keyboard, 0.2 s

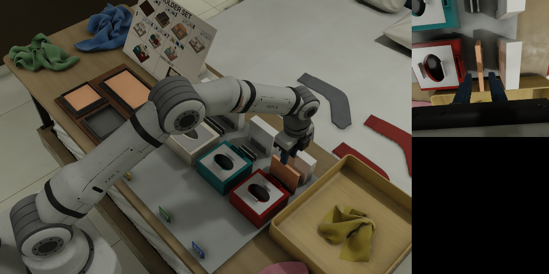R 245 992 765, 0 100 0, 75 0 66, 28. Camera 1145, 0 76 65, 100 0 0

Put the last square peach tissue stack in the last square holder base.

> f11
